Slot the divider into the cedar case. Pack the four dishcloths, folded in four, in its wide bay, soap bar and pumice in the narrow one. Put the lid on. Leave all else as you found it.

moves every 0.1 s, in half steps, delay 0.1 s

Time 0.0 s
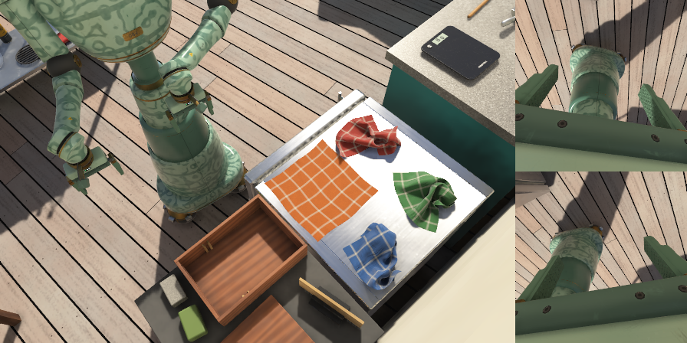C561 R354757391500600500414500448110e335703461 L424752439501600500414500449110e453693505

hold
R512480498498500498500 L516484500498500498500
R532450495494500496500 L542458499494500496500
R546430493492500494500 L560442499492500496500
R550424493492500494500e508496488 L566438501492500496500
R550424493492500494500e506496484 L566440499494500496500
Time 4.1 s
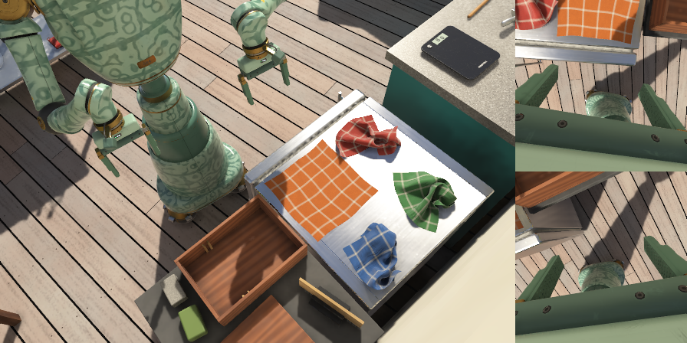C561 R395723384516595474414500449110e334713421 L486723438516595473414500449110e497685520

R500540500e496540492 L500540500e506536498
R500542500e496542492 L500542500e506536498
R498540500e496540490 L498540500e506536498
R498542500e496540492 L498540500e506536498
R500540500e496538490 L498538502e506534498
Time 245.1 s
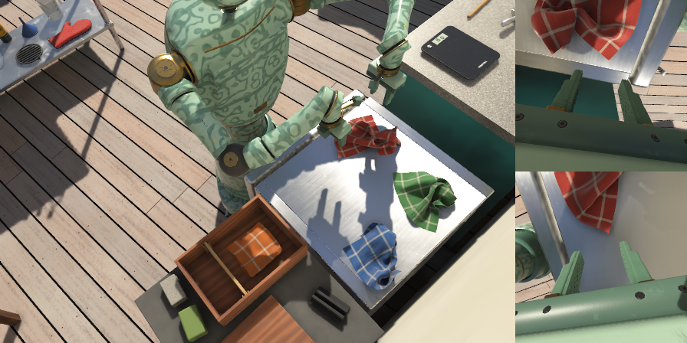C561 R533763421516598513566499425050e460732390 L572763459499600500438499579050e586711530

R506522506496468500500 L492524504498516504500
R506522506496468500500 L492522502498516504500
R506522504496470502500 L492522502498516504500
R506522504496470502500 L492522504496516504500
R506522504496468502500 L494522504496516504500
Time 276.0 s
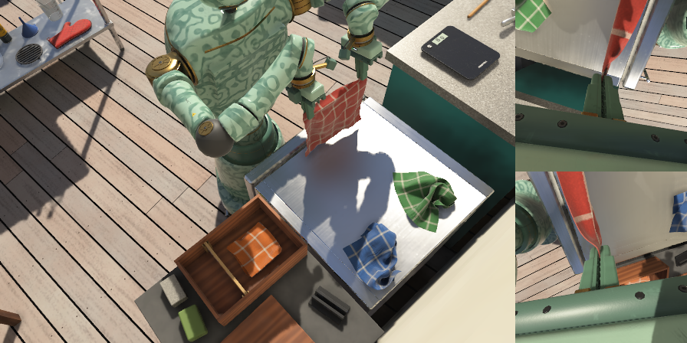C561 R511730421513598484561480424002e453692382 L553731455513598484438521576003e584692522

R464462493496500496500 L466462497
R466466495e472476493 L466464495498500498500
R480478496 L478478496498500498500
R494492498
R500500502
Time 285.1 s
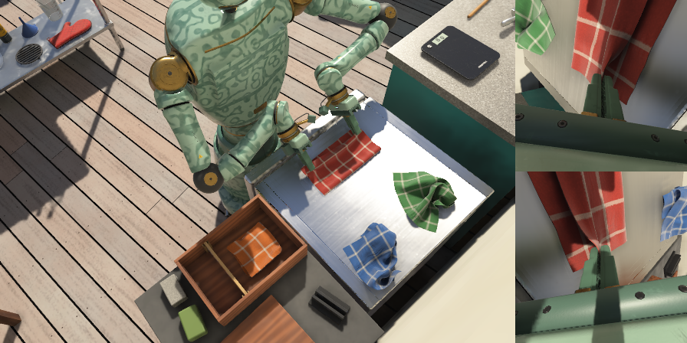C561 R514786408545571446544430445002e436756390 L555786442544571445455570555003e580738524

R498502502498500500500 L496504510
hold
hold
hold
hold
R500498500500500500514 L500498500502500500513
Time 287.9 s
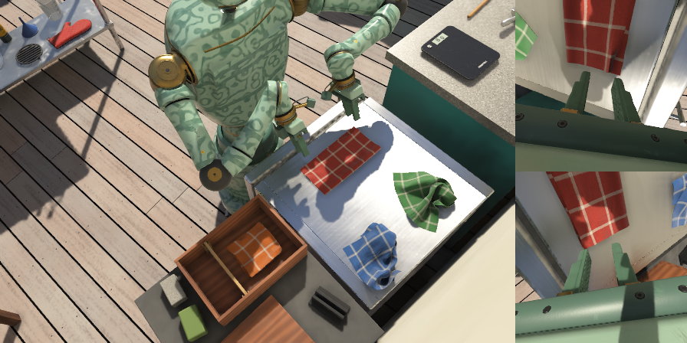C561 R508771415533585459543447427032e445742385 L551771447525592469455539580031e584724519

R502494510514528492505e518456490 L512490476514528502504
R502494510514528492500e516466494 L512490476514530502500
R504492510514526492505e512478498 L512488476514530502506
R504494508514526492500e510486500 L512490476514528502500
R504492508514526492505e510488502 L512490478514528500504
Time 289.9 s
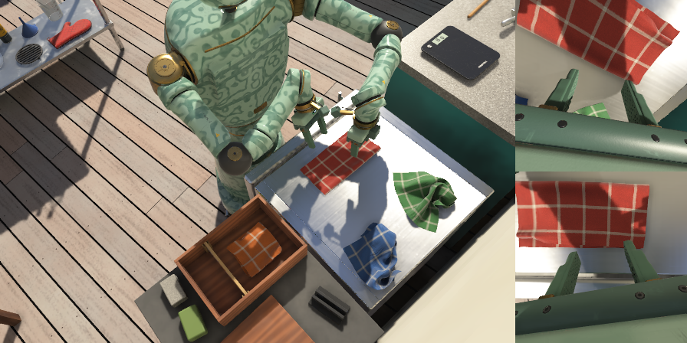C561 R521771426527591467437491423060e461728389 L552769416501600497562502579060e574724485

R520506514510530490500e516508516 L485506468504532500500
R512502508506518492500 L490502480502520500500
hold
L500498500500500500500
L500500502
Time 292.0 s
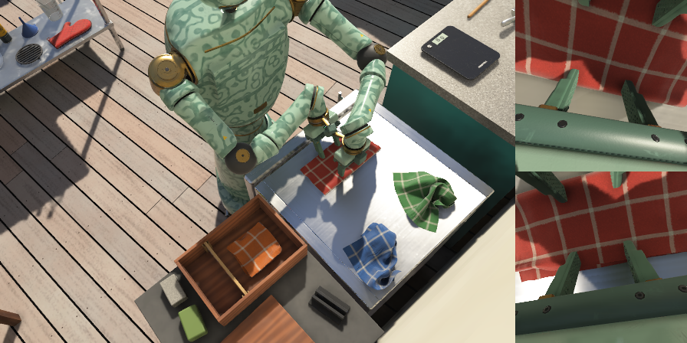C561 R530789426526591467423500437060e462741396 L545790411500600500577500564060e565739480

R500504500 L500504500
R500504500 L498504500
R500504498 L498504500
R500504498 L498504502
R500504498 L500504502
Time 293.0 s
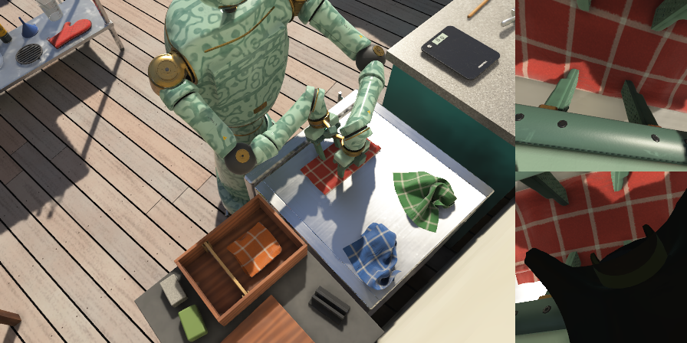C561 R531791425526591467423499437060e462742397 L545792411500600500577500564060e564740480

hold
hold
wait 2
R500504498500500500490 L500504502500500500490
R500504498500500500490 L500504502500500500490
R500504500500500500493 L500504500500500502490
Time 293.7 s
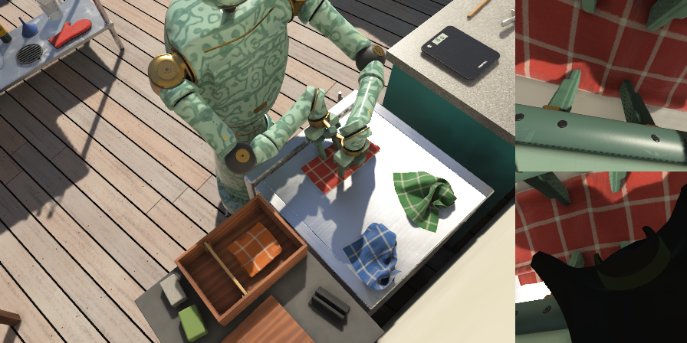C561 R531791425526591467423499437050e462742397 L545792411501600500577500564050e564740480

hold
hold
L500502500
R500504500502500500490 L500502500500500500490
R498504500502500500490 L500504500500500500490
R498504500500500500496 L500504502500500500494
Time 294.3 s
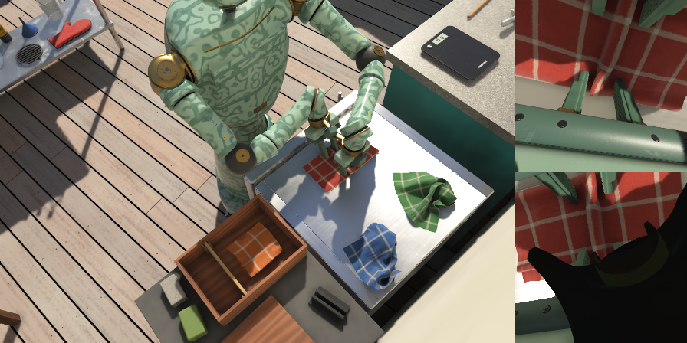C561 R531791425526591467423499437033e462742397 L545792410500600500577500564035e564740480

L500502502
hold
L500504500
R500504500500500500490 L500504500500500500490
R500504500500500500490 L500504502500500500490
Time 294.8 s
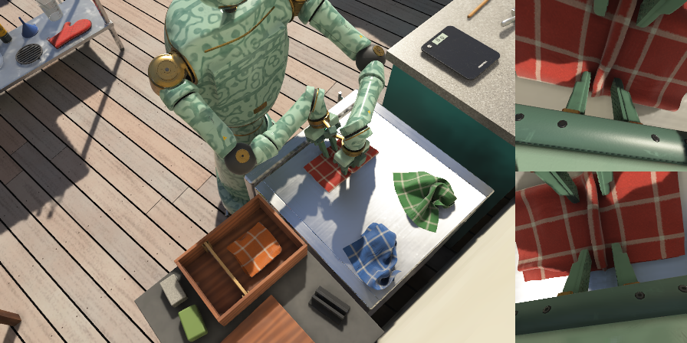C561 R531791425526591467423499437030e462742397 L545792410500600500577500564029e564740480

R500504502502500500493 L500504502500500500494
hold
R498504500
hold
R500504500500500500493 L500502500500500500493
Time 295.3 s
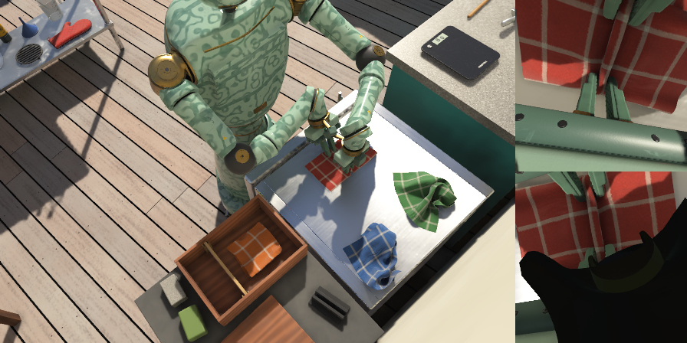C561 R531791425527591467423500437013e461743397 L545792411500600499577500564014e564740480

R500504502500500500493 L500502500500500500493
R498504502 L502504500
hold
hold
R498506500
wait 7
L500502500
hold
R498504502 L502504500
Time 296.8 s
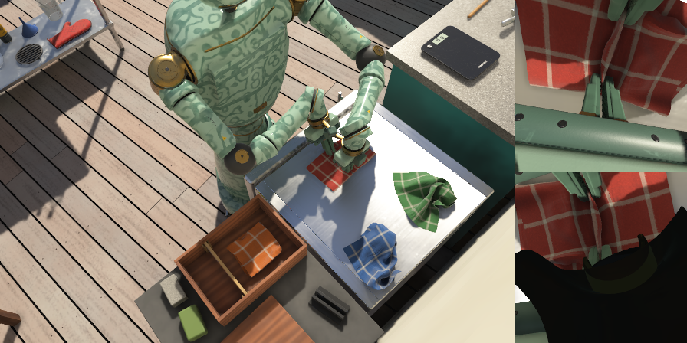C561 R531791425527590467423500436004e461743397 L545792411500600499577500564005e564740480

hold
hold
R498506500
hold
L500502500
hold
L502504500
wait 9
L500502500
hold
R498504502 L502504500
hold
R500506500
hold
R498506502
hold
hold
hold
R498504502
hold
R498506500 L500502500
hold
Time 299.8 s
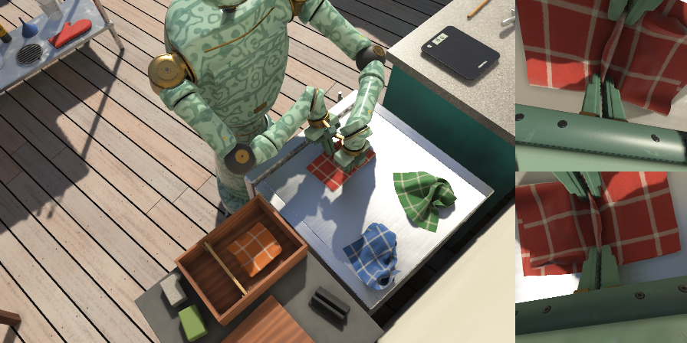C561 R531791425527590467423500437004e461743397 L545792411500600499577500564005e564740480

hold
L502504500
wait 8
R500500500500500500500 L500500500
hold
hold
hold
R500500500 L500500500
hold
hold
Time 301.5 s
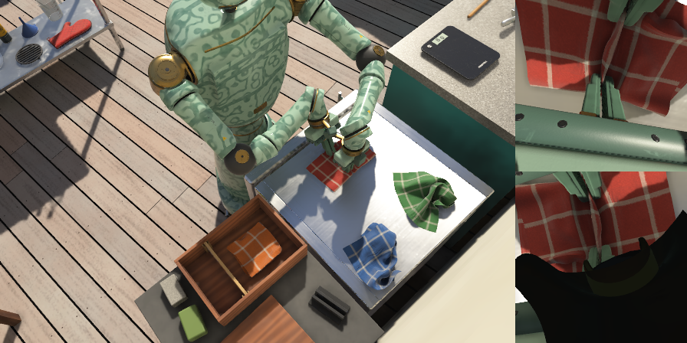C561 R531791425527590467423500437004e461743397 L545792411500600500577500564005e564740480

hold
hold
R498500502500500500505 L500500500500500500505
hold
R500500500 L500500500500500500497
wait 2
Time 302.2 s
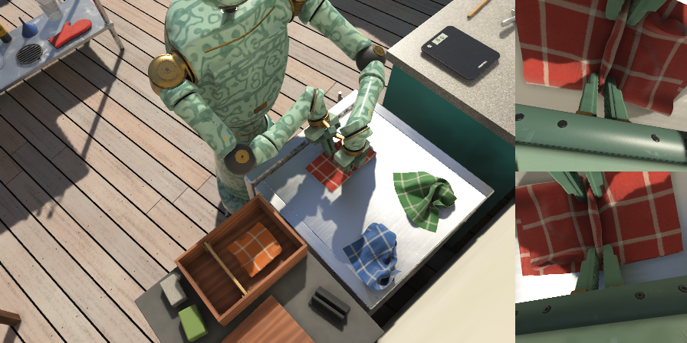C561 R531791425527590467423500437008e461743397 L545792410500600500577500564005e564740480

L498500500500500500504
R500500500500500500495 L498500500500500500495
hold
hold
R498500502
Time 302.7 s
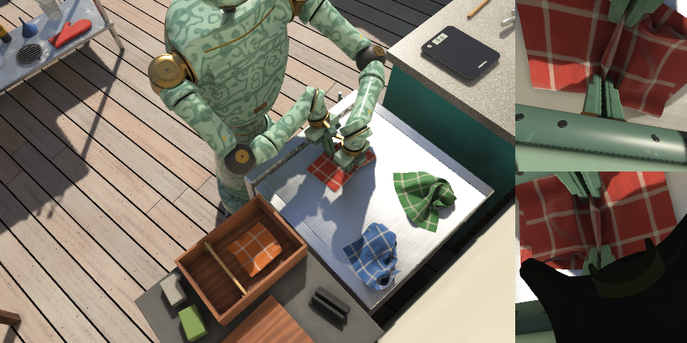C561 R531791425527590467423500437003e461742397 L545792410500600500577500564003e564740480

hold
hold
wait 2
R498482502502494504500 L502478502502496502500
R498464504504490506500 L502458502504492502500
R498452504506494506500 L502446500504492502500
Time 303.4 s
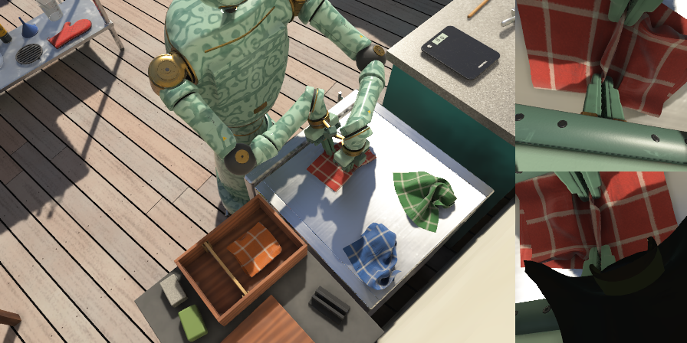C561 R531790425527591468424500435003e461742396 L545790411499600500576500565003e565739480

R498450502504498504500 L500446500504496502500
R498446500504496504500 L500446500502496504500
R496448500504494504500 L500446500502494504500
R496450498504492504500 L500446500504494502500
R496450498504492504500 L502446500504492502500
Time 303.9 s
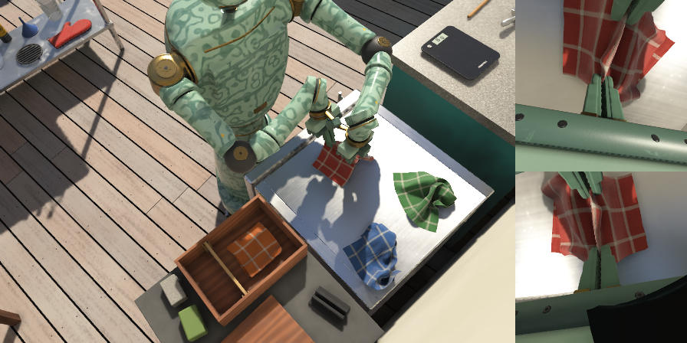C561 R531778425525593473427500432003e463733393 L545778411497600503573500569003e567730478

R496448498504492504500 L502446500504492504500
R494452496502490504500 L502450500502490504500
R490460490502484504500e490486486 L500458498502484502500
R488468486504476504500 L500466498504476502500
R488474482504470504500 L498470498504470504500
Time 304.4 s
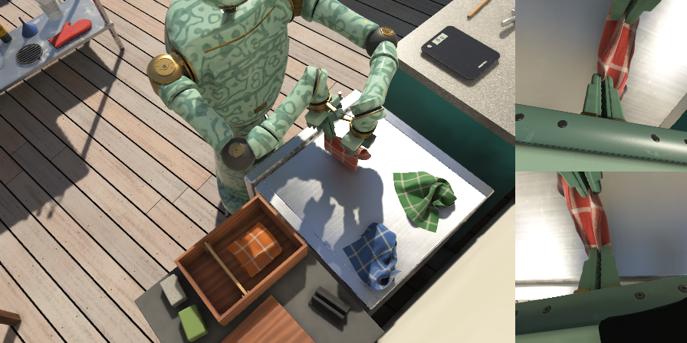C561 R530764424525594478434500424003e462725389 L545764411493600506565500576003e569720476

R488474482502470504500 L500472498502468504500
R488474482502470504500 L498472500502470504500
R488474482502470504500 L498472500502470504500
R488476480502470504500 L498474500502470504500
R488474480502470504500 L496474500502470504500
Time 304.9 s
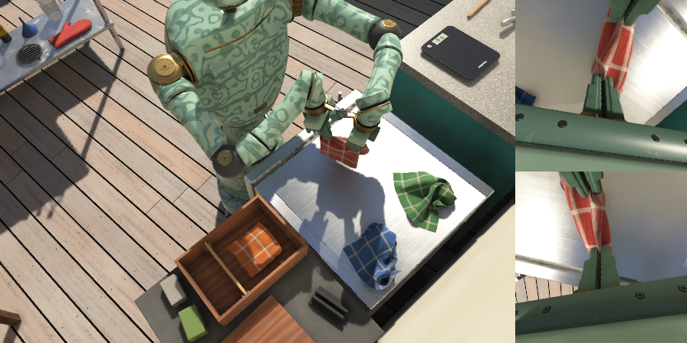C561 R526757419526596488458500409003e456725385 L545756410488599506542500591003e570713476

R490474480500472506500e488498492 L496472500502470504500
R490474480500470506500 L496474500500470504500
R492482474498470504500 L496480496496470504500
R491486468494470502500 L494484490494470504500
R491488468492470502500 L492486488494470502500
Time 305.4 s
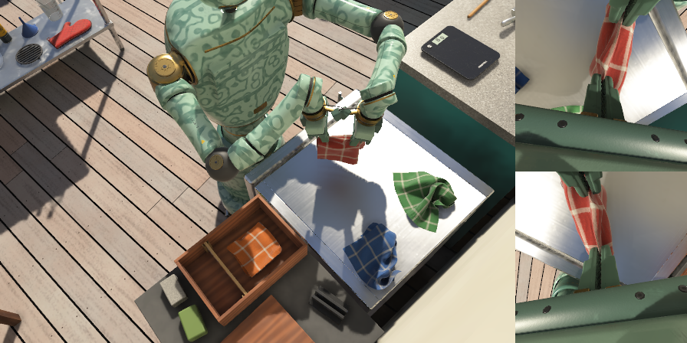C561 R524750413524597496485500401003e452724382 L544750410483598501515501599003e571708478

R491488468490472502500 L492488488492470502500
R493488468492472502500 L492488490492470502500
R493488468492470502500e490508496 L492488490492470500500
R493488466492470500500e490512498 L492488488492470500500
R493488466490470500500e490510498 L490488488492470500500
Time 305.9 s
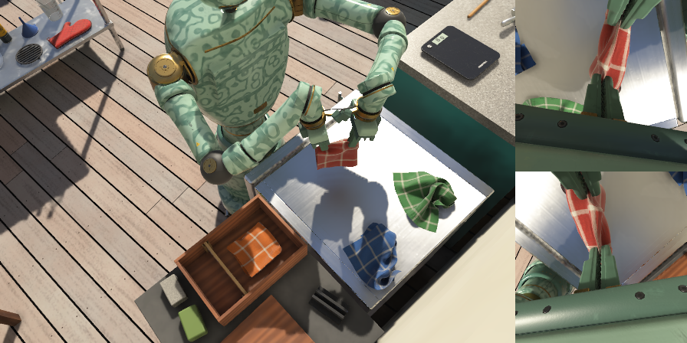C561 R522748405524597496509494401003e449725380 L542747407482598491490507599003e572706480

R495488468490472500500 L490486488492472500500
R495486468492472498500 L490486488492470498500
R495488468492470498500 L490488488490470498500
R495488468492470498500 L488488488490470498500
R497488470492470498500 L488488488492470498500
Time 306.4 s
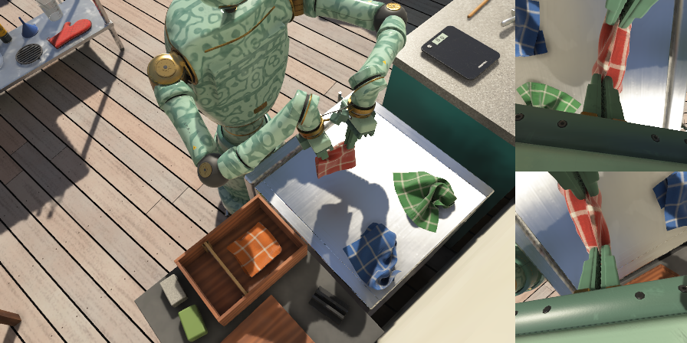C561 R521744395526596496539485409003e447727380 L540744403487597478461516591003e573704481

R497488472492472496500e490498494 L488488488494472498500
R498492482494484498500 L492490492496484498500
L496496498
hold
hold
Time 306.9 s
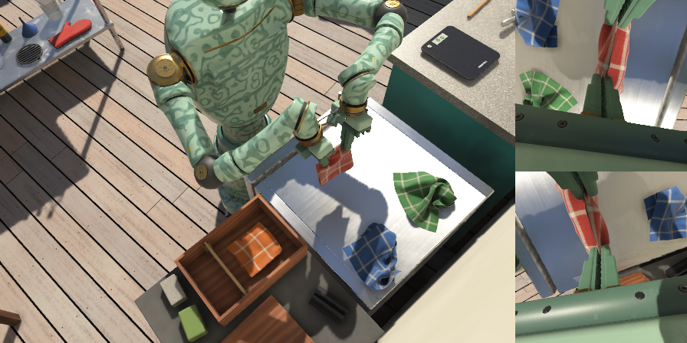C561 R520742389528596496555480419003e445727379 L537742400493595471445521581003e572701480

R500500500
L500498500500498500500
hold
R500498502500498500500
hold
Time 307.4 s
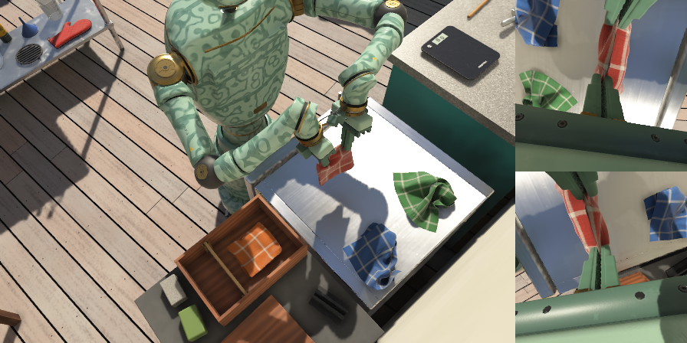C561 R520742389528596496554480418003e445727379 L537742400493596471445521581003e572701480

hold
hold
hold
hold
hold
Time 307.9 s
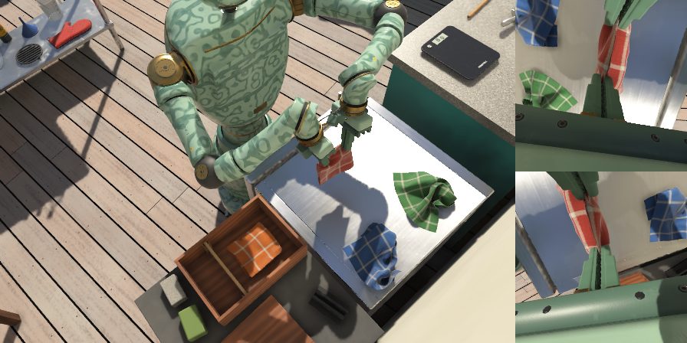C561 R520742389528596496555480419003e445727379 L537742400493596471445521581003e572701480

hold
hold
hold
hold
hold
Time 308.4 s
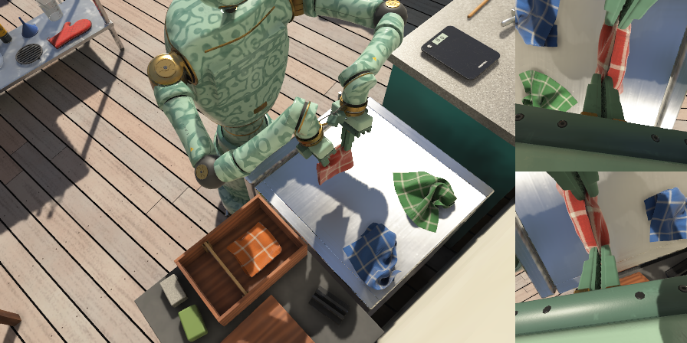C561 R520742389528596496555480419003e445727379 L537742400493596471445521581003e572701480

hold
hold
hold
B500497500
B500488500
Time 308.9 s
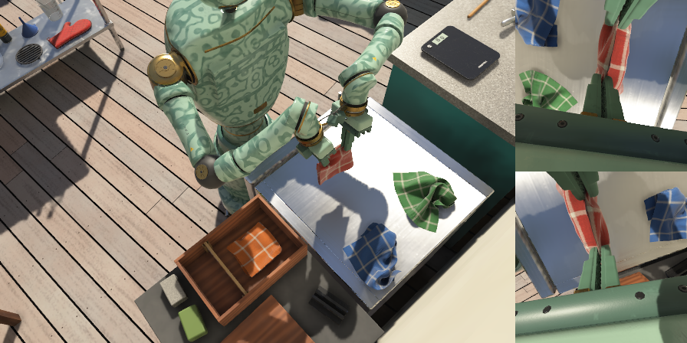C561 R520742389528596496555480419003e445727379 L537742400493596471445521581003e572701480

B500476500
B500463500
B500454500
B500448500
B500448500
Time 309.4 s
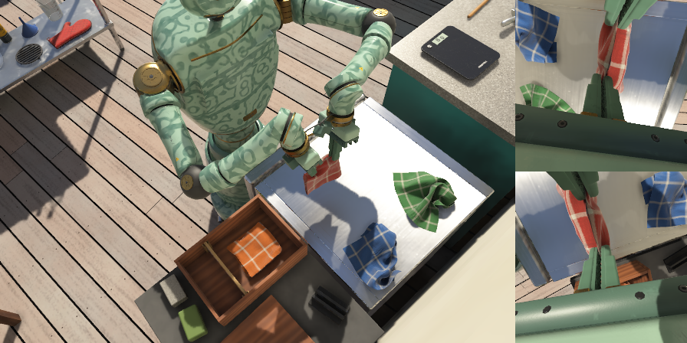C561 R509742380528596496555480419003e433727370 L526742391493595471445521581003e561701471

B500451500
B500458500
B500469500
B500483500
hold
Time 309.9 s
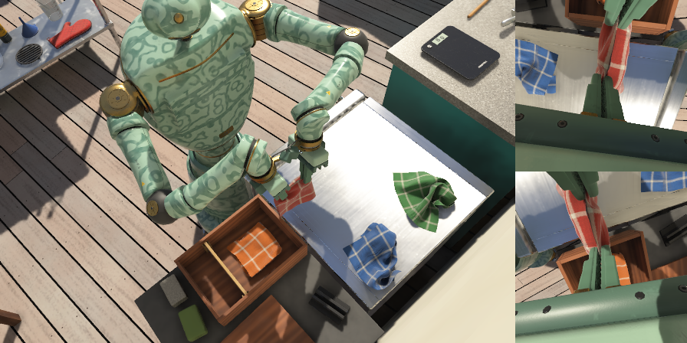C561 R490742364528596496555480419003e415727355 L507742376494596471445521581003e542701456

hold
hold
hold
hold
hold
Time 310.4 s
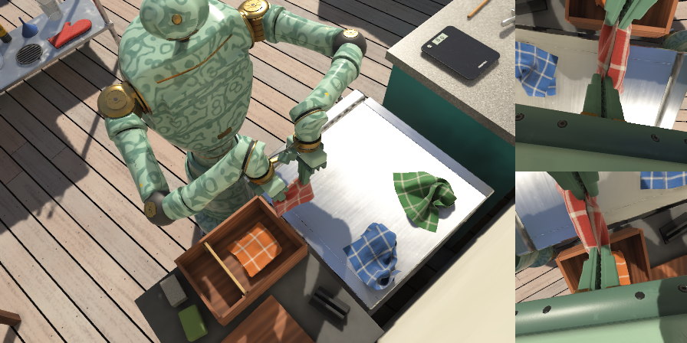C561 R489742364528596496555480419003e414727354 L506742375493595471445521581003e541701455

hold
hold
hold
R494494476494498494500 L492496476494498496500
R487490452488498490500 L485494454488498492500
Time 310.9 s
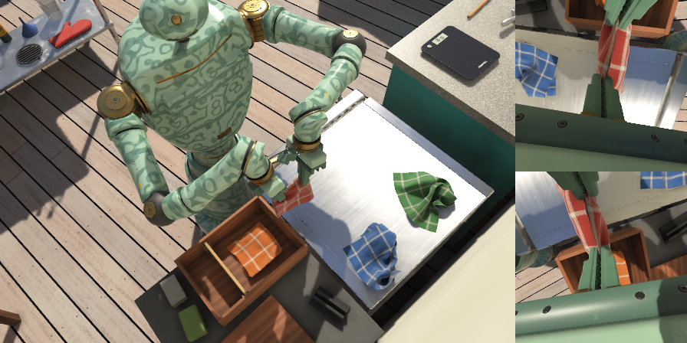C561 R489742364528596496555480419003e414727354 L506742375493596471445521581003e541701455

R483492438486498488500 L479492442486498490500
R483492438486496488500 L481492442486496490500
R485490442484496490500e480528502 L483490444486496490500
R485490442484498490500e484528504 L483490444486496490500
R485492442486498490500e484526504 L483490444486496490500
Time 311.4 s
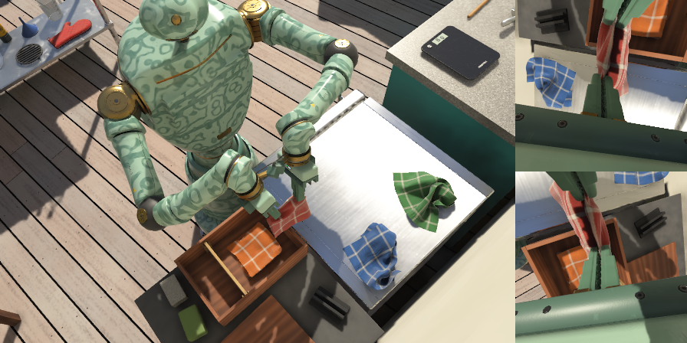C561 R486740349537592486555466424003e407733353 L502740361502592461445534577003e534701446

R485492440486496490500e486526504 L483492442484496490500
R487494438486496490500e490528508 L487494440484496488500
R491498436484498488500 L489498438484496488500
R493498434484498488500 L491498436484496488500
R493498434484498488500 L493498436484496488500
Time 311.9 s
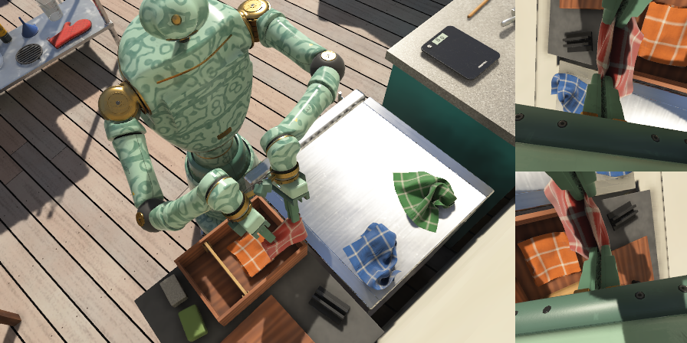C561 R482738333546585476553451431003e404740355 L498738345512586450447548570003e524702437

R495498434484498488500 L493498436484496486500
R495500438484498488500 L491500440484498486500
R495508450486498490500 L493508452486498490500
R497516464490500492500 L497516464488498492500
R499522472492500494500 L501520470490500494500
